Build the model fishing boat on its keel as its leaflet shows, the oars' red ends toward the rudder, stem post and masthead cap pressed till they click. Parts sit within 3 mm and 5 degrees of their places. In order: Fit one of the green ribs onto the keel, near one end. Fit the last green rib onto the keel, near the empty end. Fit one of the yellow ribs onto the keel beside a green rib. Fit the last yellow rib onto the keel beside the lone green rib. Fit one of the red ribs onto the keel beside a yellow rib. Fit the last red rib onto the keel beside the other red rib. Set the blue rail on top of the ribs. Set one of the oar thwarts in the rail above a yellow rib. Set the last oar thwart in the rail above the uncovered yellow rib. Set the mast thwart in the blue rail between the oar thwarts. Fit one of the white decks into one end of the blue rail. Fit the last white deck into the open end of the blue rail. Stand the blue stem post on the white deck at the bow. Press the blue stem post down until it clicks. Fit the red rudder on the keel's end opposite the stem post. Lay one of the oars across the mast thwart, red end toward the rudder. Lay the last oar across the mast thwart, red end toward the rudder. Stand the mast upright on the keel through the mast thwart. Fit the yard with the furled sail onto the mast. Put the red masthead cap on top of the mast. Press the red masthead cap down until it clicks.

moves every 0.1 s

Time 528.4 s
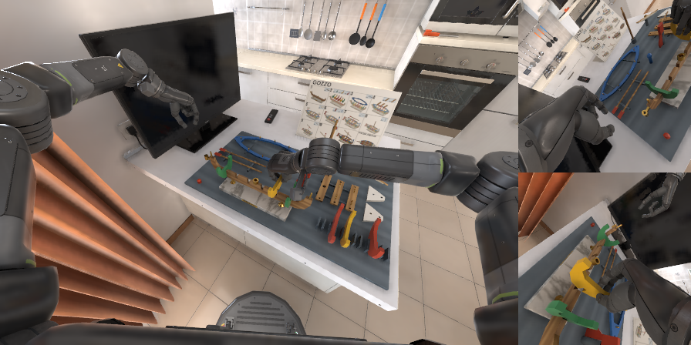C547 R517609351513595529414496551006t516535624i524555626m506556625r490543556l478542551e605555298 L435583397501600500416500446012t515473624i516433626m506457574r490460566l478461560e406527310 E503547

R500509499500501500500
R500510499
R500510499
R501510499e500503500
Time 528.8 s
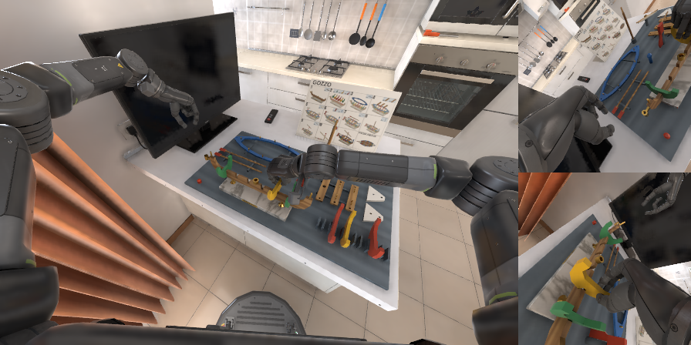C547 R517613351513595529415496552006t516535624i524555626m506556625r490543556l478542551e605557298 L435583397501600500416500445012t515473624i516433626m506457574r490460566l478461560e406527310 E503547

R501510499
R501509499
R500508499
hold
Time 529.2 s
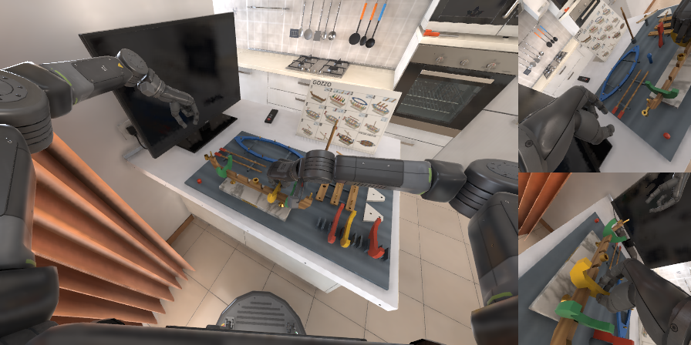C547 R517617351513595529415496552006t516535624i524555626m506556625r490543556l478542551e605559298 L435583397501600500416500445012t515473624i516433626m506457574r490460566l478461560e406527310 E503547

hold
hold
hold
hold
Rt501505499i499497499m500498499
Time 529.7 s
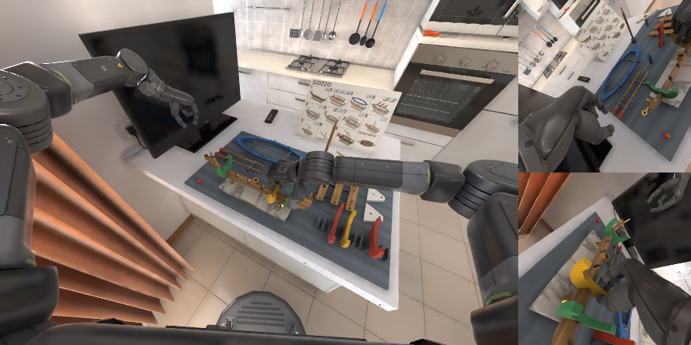C547 R517618351513595529415496552006t516535625i524555626m506556625r490543556l478542551e605559298 L435583397501600500416500446012t515473624i516433626m506457574r490460566l478461560e406527310 E503547

Rt501500500i500499500m500499500
Rt500499500i500501500m500501500
Rt500499500i500502500m500502500
Rt500499500i500503500m500503500
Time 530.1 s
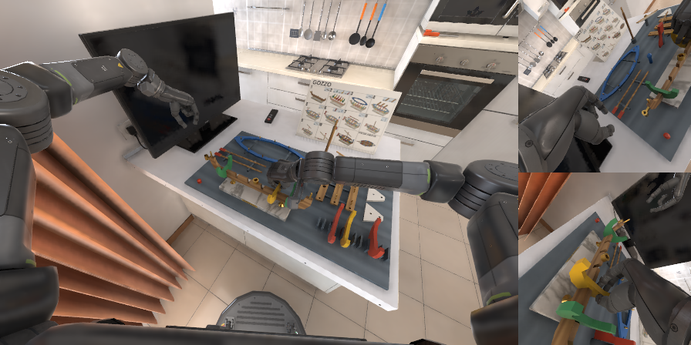C547 R517618351513595529415496552010t516533625i525557626m506558626r490543556l478542551e605559298 L435583397501600500416500445012t515473624i516433626m506457574r490460566l478461560e406527310 E503547

Rt500498500i500503500m500503500
Rt500497500i500505500m500504500r500499501l500500501
Rt500499500r500498504l500499504
Rl501497504
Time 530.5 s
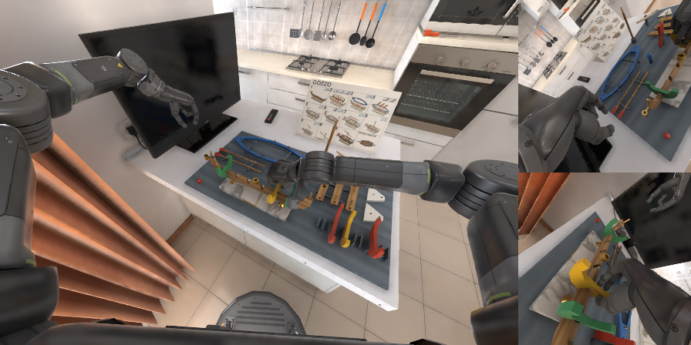C547 R517618351513595529415496552016t516531625i525562626m507562626r490542558l478541553e605559298 L435583397501600500416500445012t515473624i516433626m506457574r490460566l478461560e406527310 E503547

Ri499501500r500499506l500499504
R500496497l500500502
R499489495r500500502l501500502
R498476492r500500502l501500502
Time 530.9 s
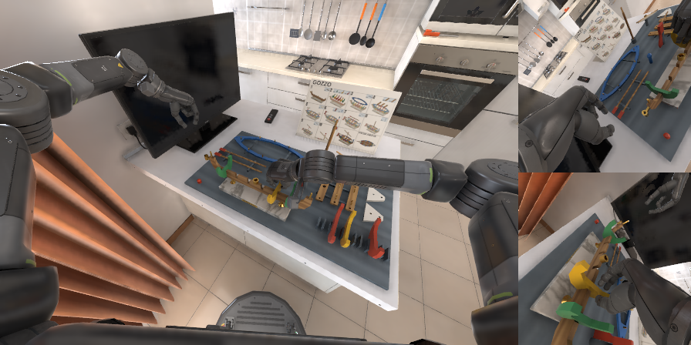C547 R517615350513595529415496552016t516531625i524563626m507562626r490541563l478540556e605558298 L435583397501600500416500446012t515473624i516433626m506457574r490460566l478461560e406527310 E503547

R497461487r500500502
R501450480r500500502l500500502
R508445473r500500502e513468491
R522454467e524471479 Le501501500
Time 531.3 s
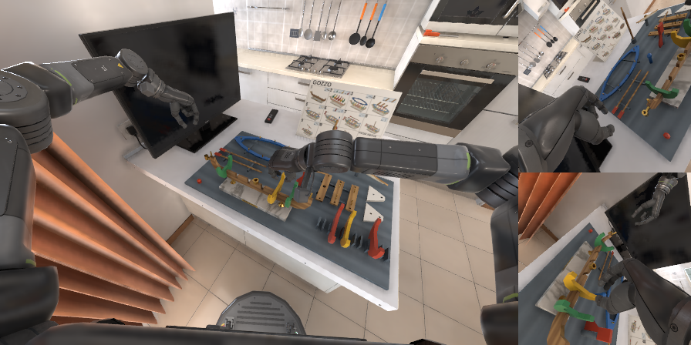C547 R518596342513595529415495552016t516531625i524563626m507562626r490541565l478540559e608549296 L435583397501600500416500446012t515473624i516433626m506457574r490460566l478461560e406527310 E503547

R537469463499499499500r500499501l500500501
R551490462
R559505464499499499500
R563516468499499498500
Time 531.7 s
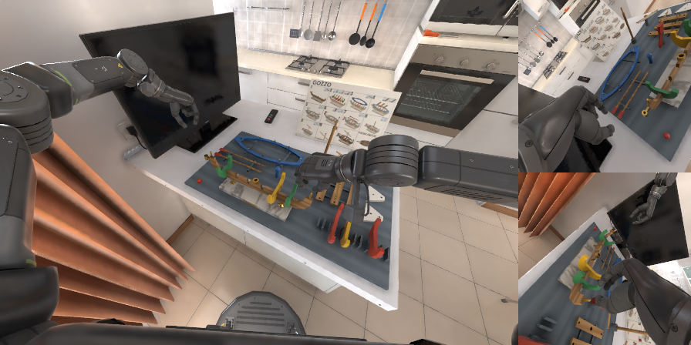C547 R538592327514595529414497551016t516531625i524563626m507562626r490540566l478540559e624545277 L435583397501600500416500445012t515473624i516433626m506457574r490460566l478461560e406527311 E503547

R565521471498499498500
R563525473
R558530475499500499500
R549538480
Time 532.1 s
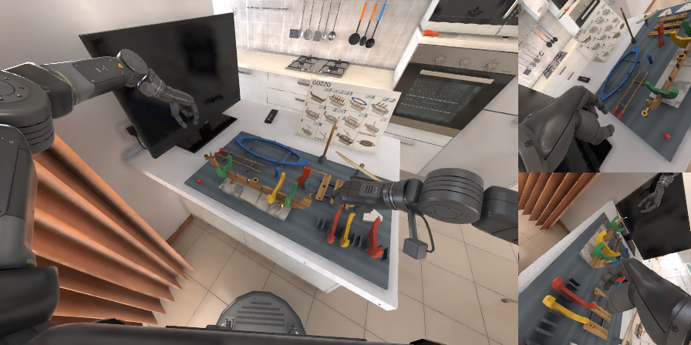C547 R563604317515595528414499550016t516531625i524563626m507562626r490540566l478540559e635549245 L434583398501600500416500445012t515473624i516433626m506457574r490460566l478461560e406527311 E503547

R537545487499499499500
R523542495499499499500
R511530501
R504516503
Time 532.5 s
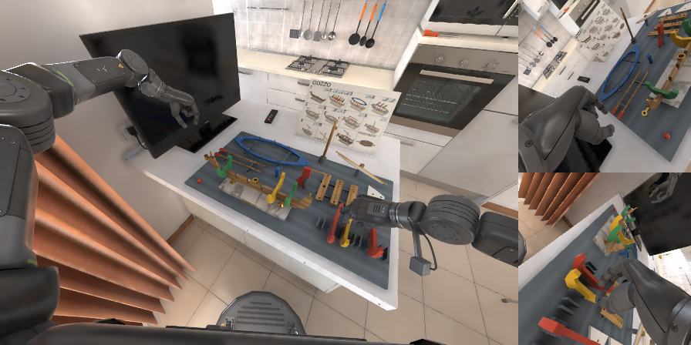C547 R572619315515595527413500549016t516531625i524563626m507562626r490540566l478540559e636551236 L435583398501600500416500446012t515473624i516433626m506457574r490460566l478461560e406527311 E503547

hold
R500500499
R499499498
hold
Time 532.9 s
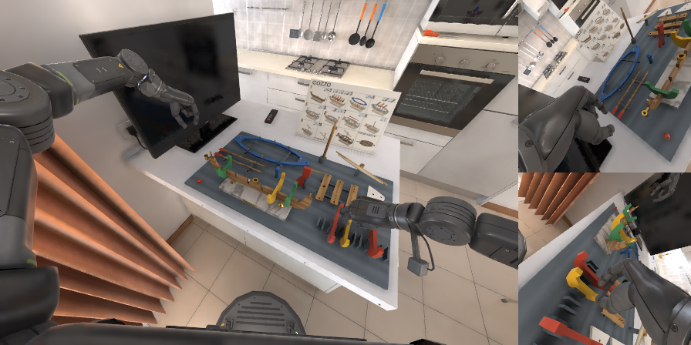C547 R572620315515595527413500550016t516531625i524563626m507562626r490540566l478540559e636551237 L435583398501600500416500445012t515473624i516433626m506457574r490460566l478461560e406527311 E503547

hold
hold
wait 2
R498498499
hold
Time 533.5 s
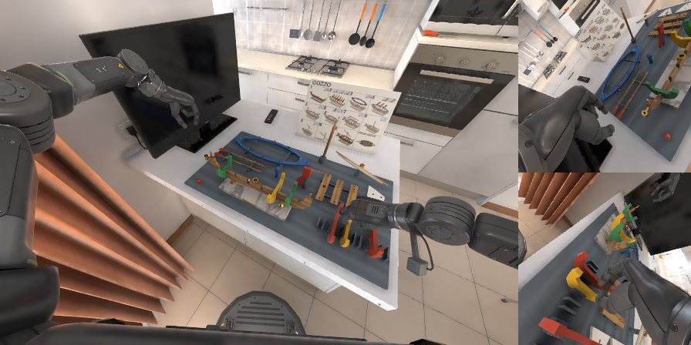C547 R572620315515595527413500549016t516531625i524563626m507562626r490540566l478540559e636551237 L434583398501600500416500445012t515473624i516433626m506457574r490460566l478461560e406527311 E503547

hold
hold
R500505501
R501511503500501500500
R502517505
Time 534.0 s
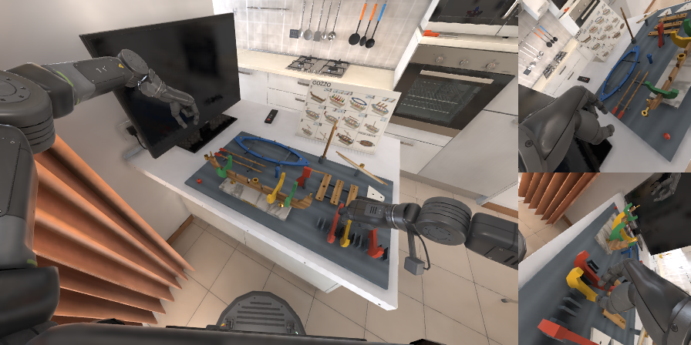C547 R572622316515595527413500550016t516531625i524563626m507562626r490540566l478540559e636552239 L435583398501600500416500446012t515473624i516433626m506457574r490460566l478461560e406527311 E503547

R503519505
R502518504
R502515503
R501508501
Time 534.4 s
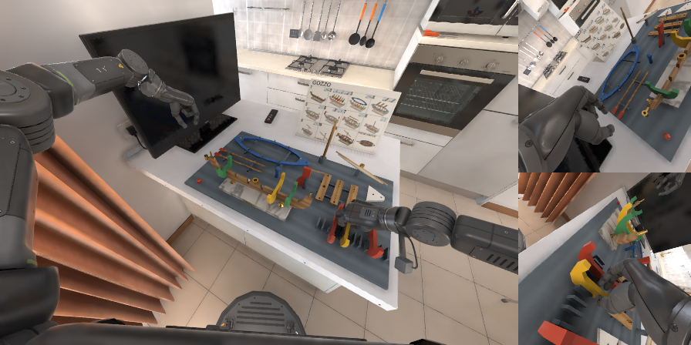C547 R573630318515595527414500550016t516531625i524563626m507562626r490540566l478540559e636553242 L435583398501600500416500446012t515473624i516433626m506457574r490460566l478461560e406527311 E503547

hold
hold
Rt499505500i500495500m500497500
Rt499507500i500493500m500495500
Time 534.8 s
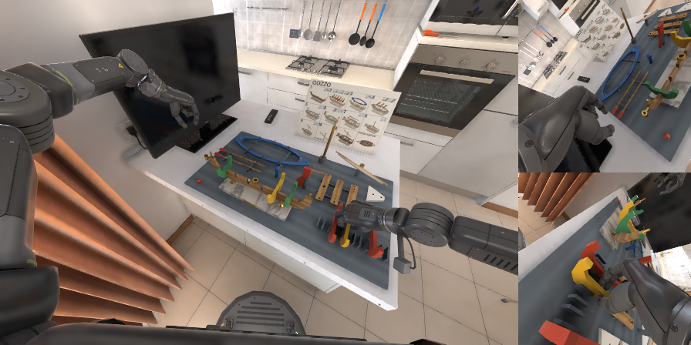C547 R573631319515595527414500550015t515532625i524562626m506562626r490540566l478540559e636554242 L434583398501600500416500445012t515473624i516433626m506457574r490460566l478461560e406527311 E503547

Rt500507499i500493499m500494499
Ri500492499m500494499
Rt500505498i500497499m500499499
Rt501510497i499496498m499498499r500501498l501500499
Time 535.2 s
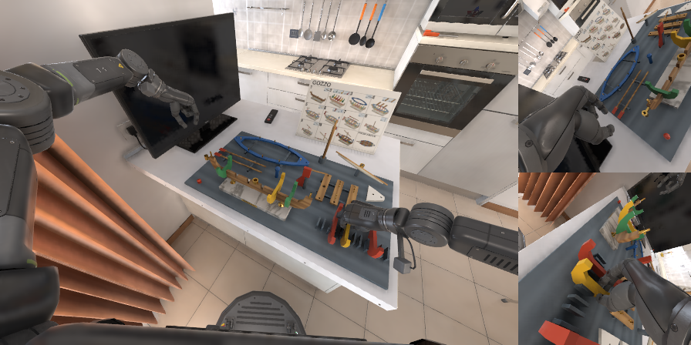C547 R573631319515595527414500550007t515535625i524556626m507557625r490540566l478540559e636554242 L434583398501600500416500445012t515473624i516433626m506457574r490460566l478461560e406527311 E503547

Rt501513496i498495497m499498498r500500497l501500497
Rt501511497m500496499r500500497
Ri499494498m500496498r500500497l501500497
Rr500500497
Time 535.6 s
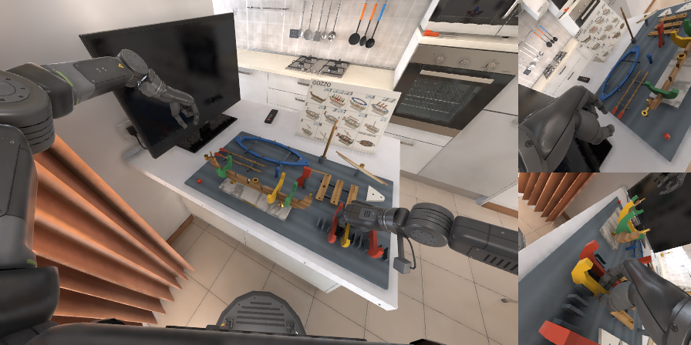C547 R573631319515595527414500550006t515537625i524557626m506558625r490540563l479540556e636554242 L435583398501600500416500446012t515473624i516433626m506457574r490460566l478461560e406527311 E503547

Rr500500497l500500498
hold
Rr500500497l500500498
R499494498
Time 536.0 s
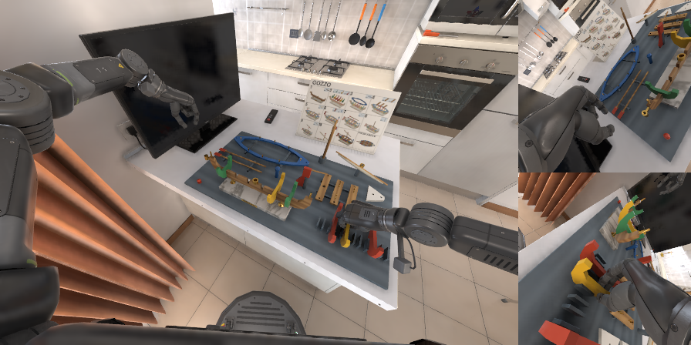C547 R573631319516595527414500550006t515537625i524557626m506558625r490540559l479540554e636554242 L435583398501600500416500445012t515473624i516433626m506457574r490460566l478461560e406527311 E503547

R497487496500500499500r500501498l500501498
R493473494
R488458493
R480445496r499501499l500501499
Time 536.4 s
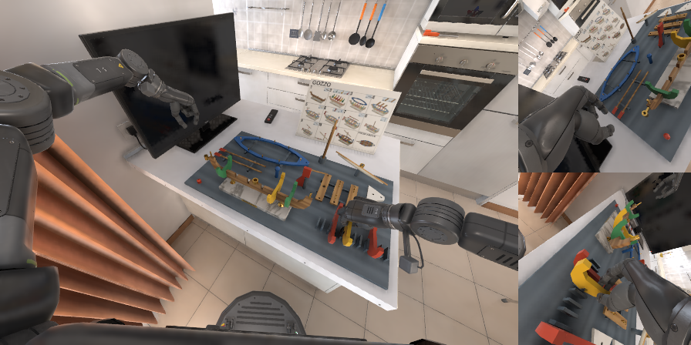C547 R571621317516595527414501550006t515536625i524557626m506558625r491541558l479541552e636552239 L434583398500600500416500446012t515473624i516433626m506457574r490460566l478461560e406527311 E503547

R471439502
R462441510e495490537 Le500500499
R456445517r500501499e489485555
R451453523e482483567
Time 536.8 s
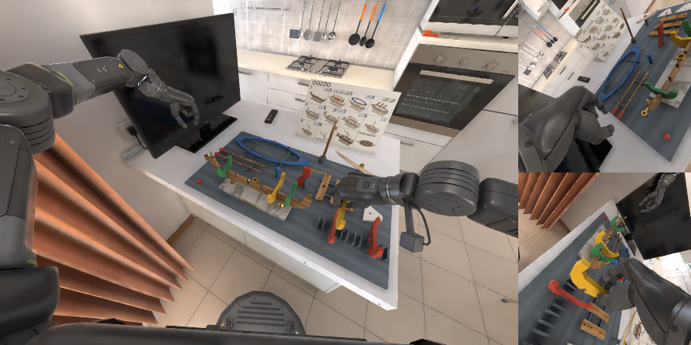C547 R557597321516595527414501550006t515536625i524557626m506558625r490542557l478542551e634548252 L435583398500600500416500445012t515473624i516433626m506457574r490460566l478461560e406527311 E503547

R446460528e473482573
R445470532e467481570
R446479534
R446492535
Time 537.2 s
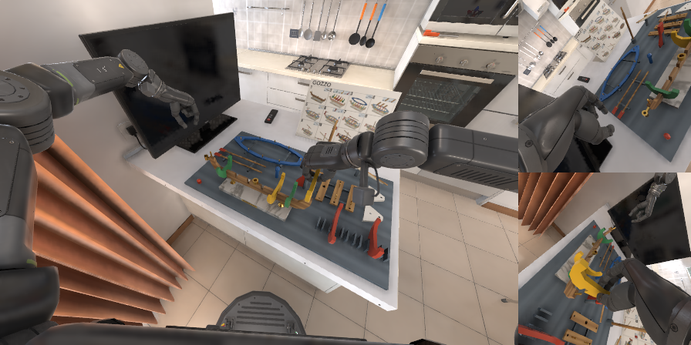C547 R535585333517595526414501550006t515536625i524557626m506558625r490542556l478542551e621541280 L435583398501600500416500446012t515473624i516433626m506457574r490460566l478461560e406527311 E503547

R446504535
R447512535
R447516535e451507541
R448518535e448508536
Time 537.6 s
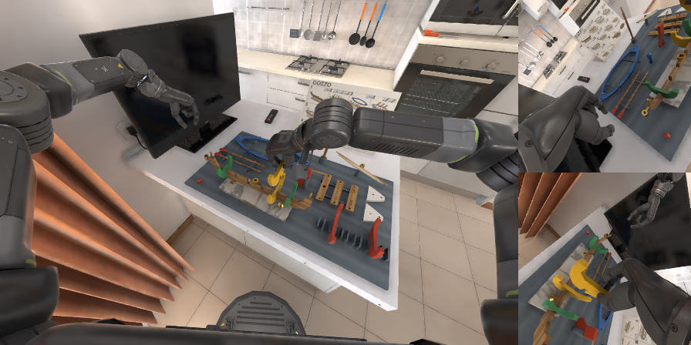C547 R513588348517595526414501550006t515536625i524557626m506558625r490542556l478542551e602541301 L435583397501600500416500445012t515473624i516433626m506457574r490460566l478461560e406527310 E503547

R448517535501499501500e446508531
R448518535e444511527
R450518535e444513522
R456521531e448516516
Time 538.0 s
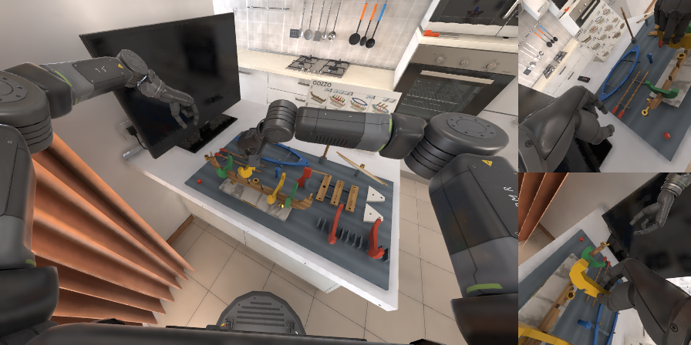C547 R492596363516595526413501550006t515536625i524557626m506558625r490542556l478542551e579545312 L435583397501600500416500445012t515473624i516433626m506457574r490460566l478461560e406527310 E503547

R464525526e455518511
R476526518
R488525510
R497519504
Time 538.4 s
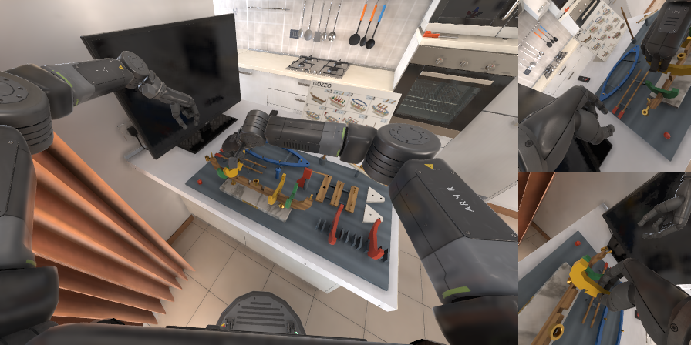C547 R481607371516595526413501550006t515536625i524557626m506558625r490542556l478542551e566552315 L435585397501600500416500446012t515473624i516433626m506457574r490460566l478461560e407527310 E503547

R501509501
hold
hold
hold
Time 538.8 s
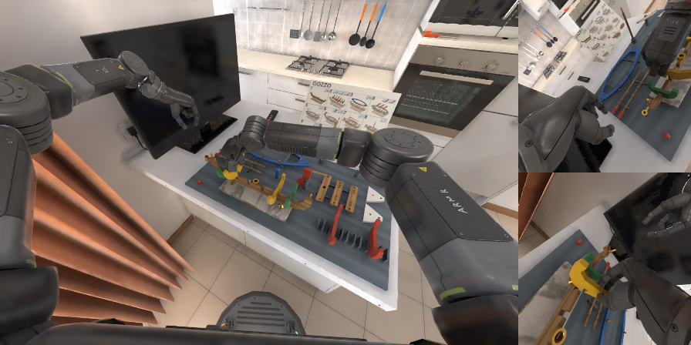C547 R480609372516595527413500550006t515536625i524557626m506558625r490542556l478542551e565554315 L435584397501600500416500446012t515473624i516433626m506457574r490460566l478461560e406527310 E503547

hold
hold
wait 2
R502499498
R503499498
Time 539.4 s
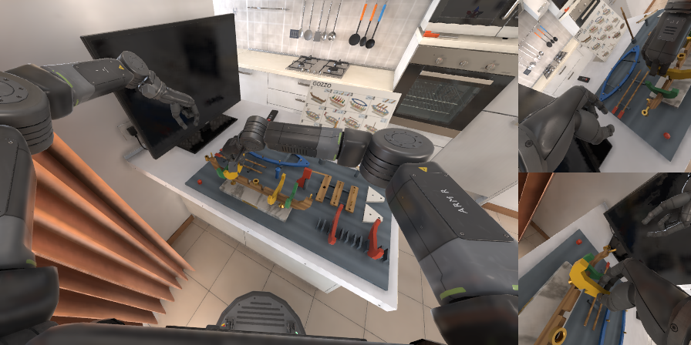C547 R480609372516595527413500550006t515536625i524557626m506558625r490542556l478542551e565554315 L435584397501600500416500446012t515473624i516433626m506457574r490460566l478461560e406527310 E503547

hold
hold
hold
R501499499499501502500
R502499499498503503500
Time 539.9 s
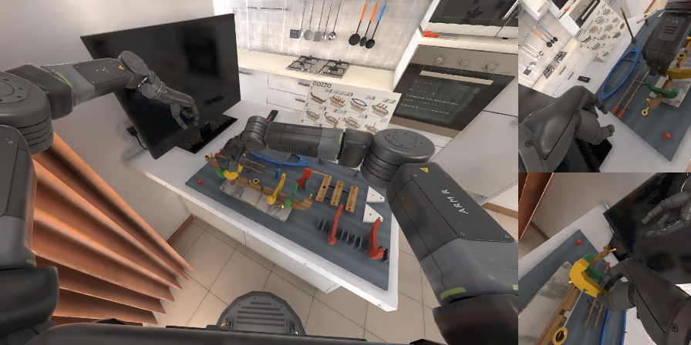C547 R481609372515596526414499550006t515536625i524557626m506558625r490542556l478542551e566554315 L435584397501600500416500446012t515473624i516433626m506457574r490460566l478461560e406527310 E503547

R503500500496504505500
R502501500496504505500
R502503500497503504500
R501505499
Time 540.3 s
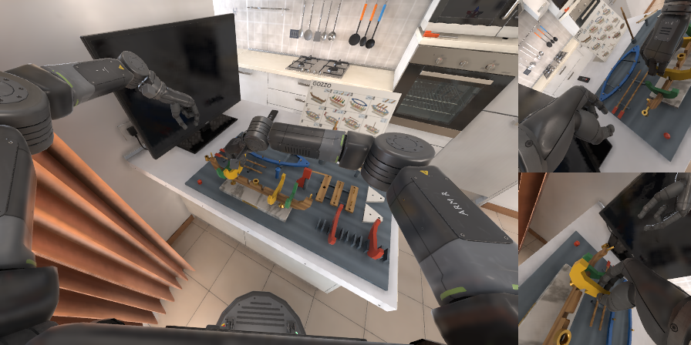C547 R481611372510597521416497555006t515536625i524557626m506558625r490542556l478542551e567556315 L435584397501600500416500446012t515473624i516433626m506457574r490460566l478461560e406527310 E503547

R501508498
R501509498
R501509499
R501509499
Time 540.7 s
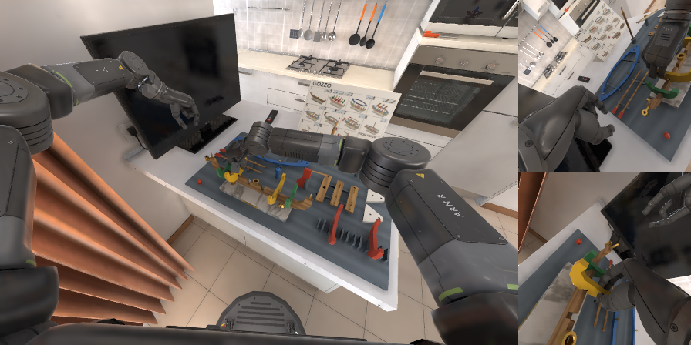C547 R481615372510597521416497555006t515536625i524557626m506558625r490542556l478542551e567558314 L435584397501600500416500446012t515473624i516433626m506457574r490460566l478461560e406527310 E503547

R501509498
R501509498
R501509499
R501508499
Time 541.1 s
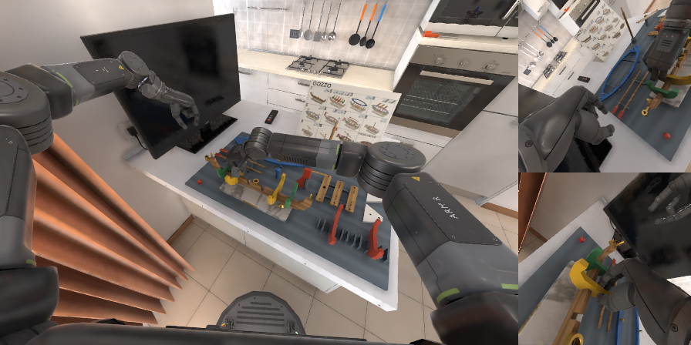C547 R481619372510597521416497555006t515536625i524557626m506558625r490542556l478542551e566561314 L435584397501600500416500446012t515473624i516433626m506457574r490460566l478461560e406527310 E503547

hold
hold
Rt502511497i498493498m500497499r500501499
hold
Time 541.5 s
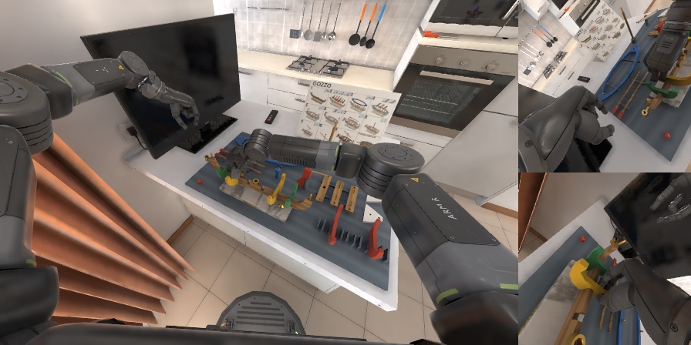C547 R481620372510597521416497555006t515536625i524556626m506558625r490543556l478542551e566561314 L435584397501600500416500446012t515473624i516433626m506457574r490460566l478461560e406527310 E503547

R501499499
hold
hold
Rt502508498i499495498m500497499
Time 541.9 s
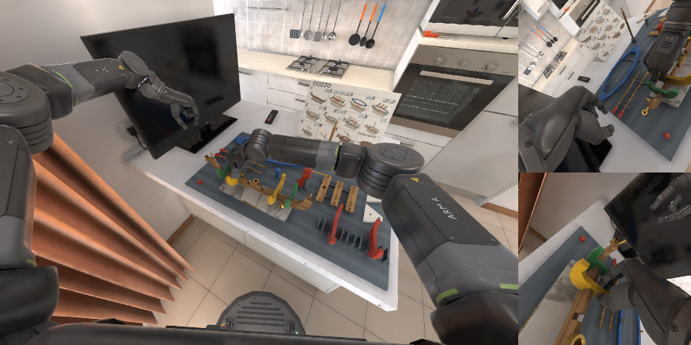C547 R481620372510597521416497555006t515536625i524556626m506558625r490543556l478542551e566562314 L435584397501600500416500446012t515473624i516433626m506457574r490460566l478461560e406527310 E503547

Rt501503499i500498499m500499499
Rt500499500i500501500m500501500
Rt500499500i500501500m500502500
Rt500498500i500502500m500502500
Rt500498500i500503500m500503500
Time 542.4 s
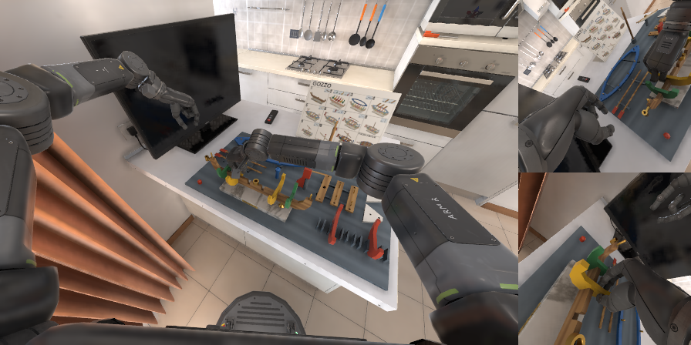C547 R481620372510597521416497555010t515534625i524558626m507560625r490543556l478542551e566562314 L435584397501600500416500446012t515473624i516433626m506457574r490460566l478461560e406527310 E503547

Rt500496500i500506500m500504500r500499501l500499501
Ri500504500m500502500r500499502l500499504
Rr500499505l500499503
Rt501500499m500499500r500499504l501499505
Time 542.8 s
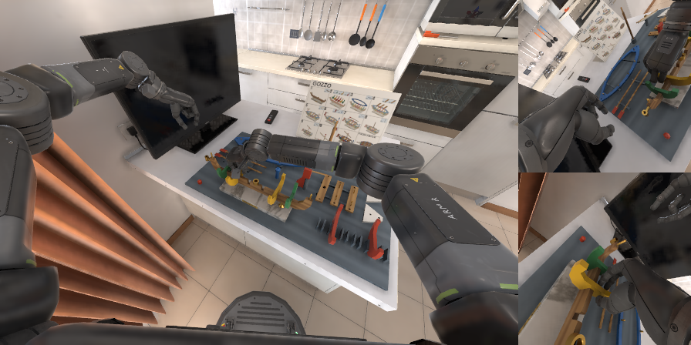C547 R481620372510597521416497555017t514531625i524563626m507563625r490542558l478540554e566562314 L435584397501600500416500446012t515473624i516433626m506457574r490460566l478461560e406527310 E503547

R501498498r500499506l501499504
R500492497i500499500r500499505l501499504
R500485496r500499504l500500502
R499474494r500500502l500500501
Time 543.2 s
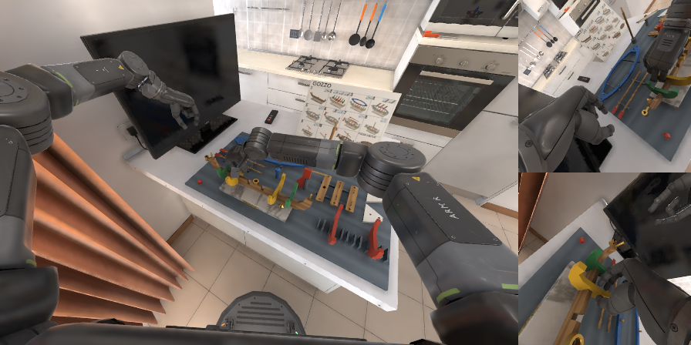C547 R481617371510597521416497555016t515531624i524562626m507562625r490540565l479539559e567560314 L435584397501600500416500446012t515473624i516433626m506457574r490460566l478461560e406527310 E503547

R499469492l500500501e504481501
R504472491
R512481489
R526489485499500501500
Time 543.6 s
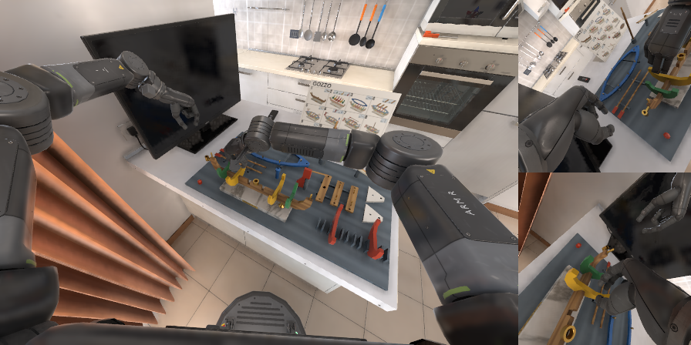C547 R482607368510597521416497555016t515531624i524562626m507562625r490540566l478539560e570554314 L435584397501600500416500446012t515473624i516433626m506457574r490460566l478461560e406527310 E503547

R539492480498499501500
R553494475497499501500
R560493472497499501500e558495477
R564493470497499501500e561494470
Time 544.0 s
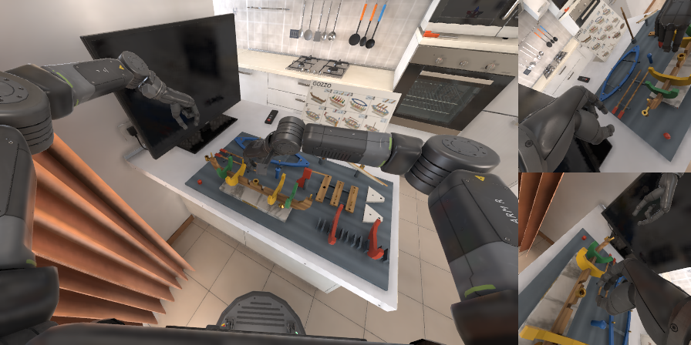C547 R501605359508598518416497554016t515531624i524562626m507562625r490540566l479539560e590553308 L435584397501600500416500446012t515473624i516433626m506457574r490460566l478461560e406527310 E503547

R564493469496499501500e560494464
R563493469496499501500e555494460
R564493469496499501500
R564493469497499501500
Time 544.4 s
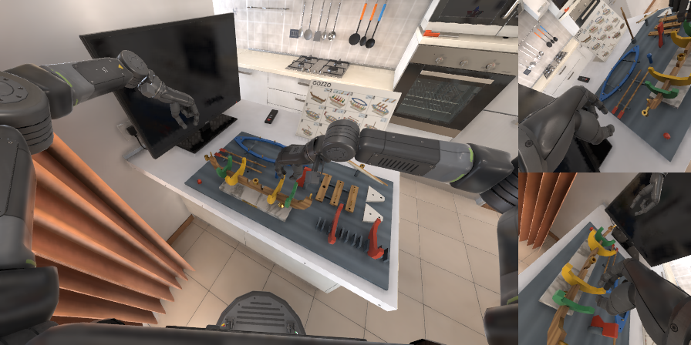C547 R526601346506599514415498553016t515531624i524562626m507562625r490540566l479539560e613550291 L435584397501600500416500446012t515473624i516433626m506457574r490460566l478461560e406527310 E503547

R564492469497499501500
R563493470496499501500
R564493470496499500500e532496440
R563493470496498500500e527494439
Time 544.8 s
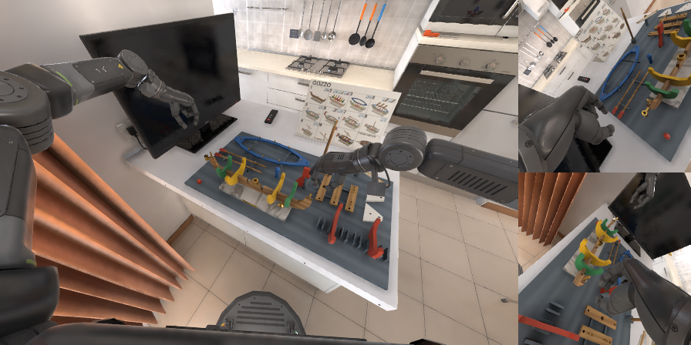C547 R551599334505599511415498552016t515531624i524562626m507562625r490540566l479539560e629550267 L434584397501600500416500446012t515473624i516433626m506457574r490460566l478461560e406527311 E503547

R563494469497498501500
R563501469497499501500
R562508470497499501500
R559524472496499501500
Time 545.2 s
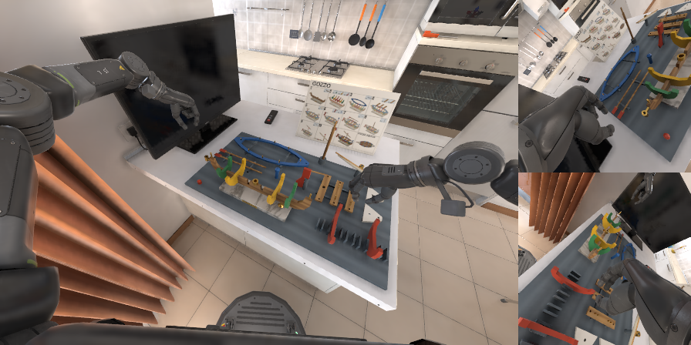C547 R577600322503600507414499550016t515531624i524562626m507562625r490540566l479539560e636549241 L434584398501600500416500446012t515473624i516433626m506457574r490460566l478461560e406527311 E503547

R550537476
R537545482498500500500
R525544488498500500500
R512534494
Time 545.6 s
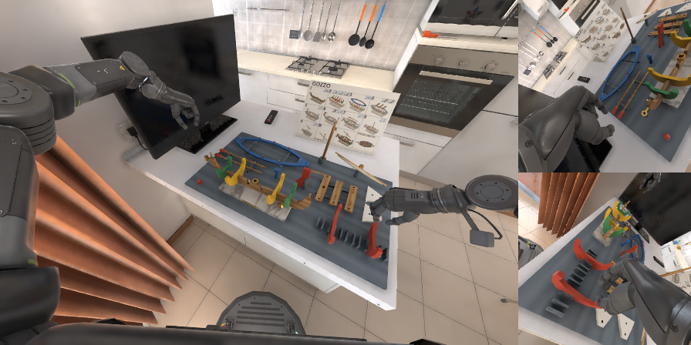C547 R593616314502600504413499550016t515531624i524562626m507562625r490540566l479539560e636549231 L434584398500600500416500445012t515473624i516433626m506457574r490460566l478461560e406528311 E503547

R504522497
R499510499
hold
hold
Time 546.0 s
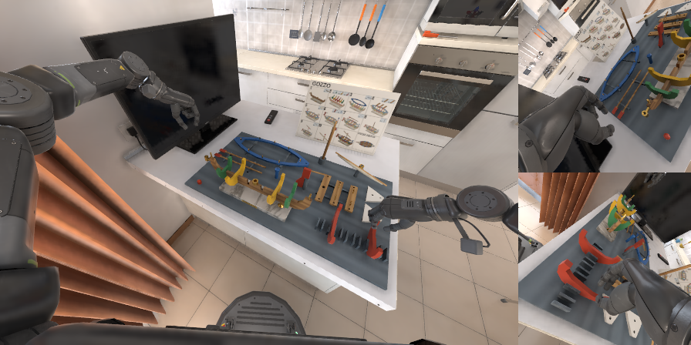C547 R594623313502600503413500550016t515531624i524562626m507562625r490540566l479539560e636550232 L435584398501600500416500446012t515473624i516433626m506457574r490460566l478461560e406528311 E503547

hold
hold
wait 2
R498498500
hold
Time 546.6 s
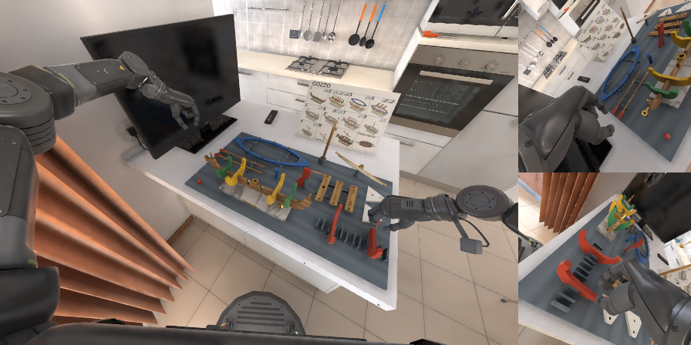C547 R594622314502600503413500550016t515531624i524562626m507562625r490540566l479539560e636550232 L435584398500600500416500446012t515473624i516433626m506457574r490460566l478461560e406528311 E503547

hold
R499499499
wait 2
R498505498
R498512498501499500500
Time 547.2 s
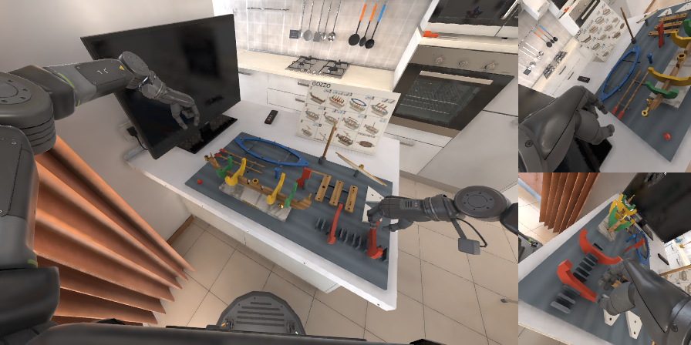C547 R593624314502600503413500550016t515531624i524562626m507562625r490540566l479539560e636550233 L434584398501600500416500445012t515473624i516433626m506457574r490460566l478461560e406528311 E503547

R499518498
R499519499
R499519499
R499515499
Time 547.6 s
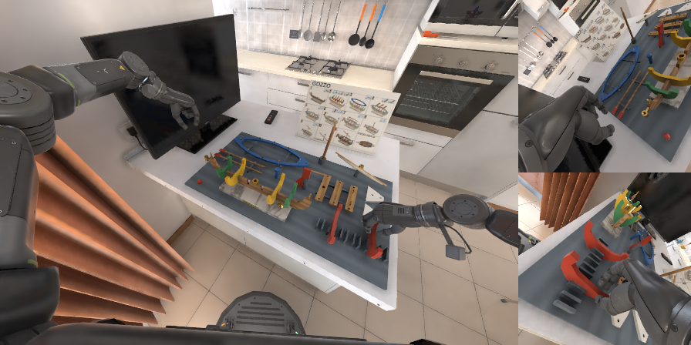C547 R593632314502600504413500549016t515531624i524562626m507562625r490540566l479539560e636551235 L434584398500600500416500445012t515473624i516433626m506457574r490460566l478461560e406528311 E503547

R500509499
hold
R499499499
Rt500502500i500496499m500497500
Rt500504500i500493499m500495500
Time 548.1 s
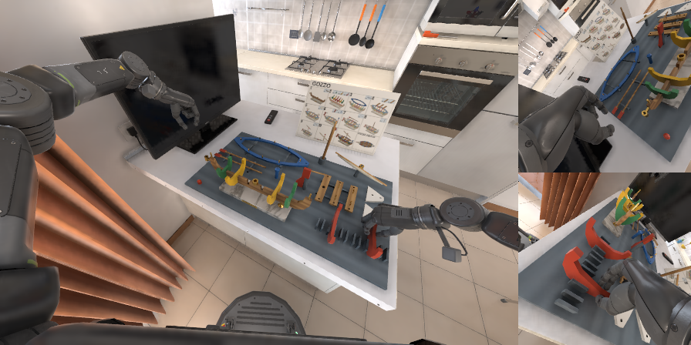C547 R593634314502600504413499549015t515532624i524561626m507562625r490540566l479539560e636552236 L434584398500600500416500446012t515473624i516433626m506457574r490460566l478461560e406528311 E503547

Ri500494500m500495500
Rt500504500i500496500m500495500
Rt500499500i499501500m500495500
Rt500501500i499498500m500499500
